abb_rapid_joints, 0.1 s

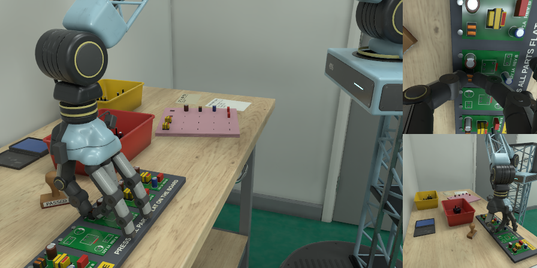R joints -9 58 35 84 -39 50 -104, 724 389 42, 1 0 -100, -94 33 0, 4, tips 0 -15 175, 30 96 176, 0 12 177, -30 95 176. Torso joints 562. Camera 507 962 431, 2 -92 -39, -100 -2 0
MoveAbsJ [-8.5,58.0,35.1,84.4,-39.5,50.0,-104.3], vmax, fine, tool0;
g_MoveTo 4.0;
Set_thumb [0.0,-14.9,174.6];
Set_index [30.3,95.6,175.8];
Set_middle [0.0,12.4,177.1];
Set_ring [-30.3,95.3,175.8];
Set_torso [562.5];

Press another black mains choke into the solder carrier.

MoveAbsJ [-8.1,58.0,35.9,84.4,-40.1,50.6,-103.9], vmax, fine, tool0;
g_MoveTo 0.0;
Set_thumb [0.0,5.6,164.5];
Set_index [30.3,95.1,176.2];
Set_middle [0.0,-19.2,159.7];
Set_ring [-30.3,96.2,175.7];
